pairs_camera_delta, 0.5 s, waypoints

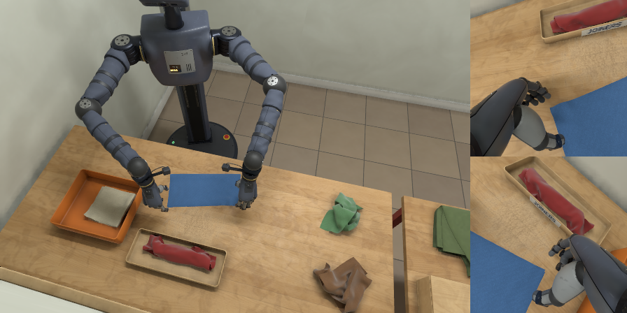R -288 179 1240, 24 20 95, 7 97 -22, 47, tips 15 4 124, 15 90 125, 6 44 74, -10 40 66, -21 39 59. L 11 161 1248, -26 23 94, -7 -97 22, 70, tips 15 -4 124, 21 -89 126, 4 -89 125, -12 -90 122, -27 -92 108. Base. Camera 1219, -1 -53 -85

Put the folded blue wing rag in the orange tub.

R: position x=+0 y=+0 z=+0 rotation rx=+0.1 ry=+0.0 rz=+0.0 grip=+14 thumb thumb_x=+0 thumb_y=-10 thumb_z=+1 index index_x=+3 index_y=+10 index_z=+1 middle middle_x=-1 middle_y=+11 middle_z=+32 ring ring_x=-1 ring_y=+2 ring_z=+25 little little_x=+0 little_y=+0 little_z=+15 | L: position x=+0 y=+0 z=+0 rotation rx=+0.1 ry=+0.0 rz=+0.0 grip=+1 thumb thumb_x=+0 thumb_y=+0 thumb_z=+0 index index_x=+0 index_y=+0 index_z=+0 middle middle_x=+0 middle_y=+0 middle_z=+0 ring ring_x=+0 ring_y=+0 ring_z=+0 little little_x=+0 little_y=+0 little_z=+0 | base forward=+0 left=+0 turn_left=+0.0
